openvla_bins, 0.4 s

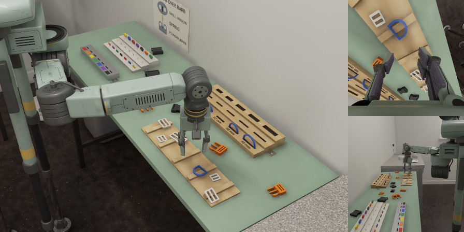R 59 91 1256, 0 72 70, -100 0 0, 52. Base. Camera 901, 0 -80 -60

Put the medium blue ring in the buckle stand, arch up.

129 145 110 142 191 173 111 128 128 128
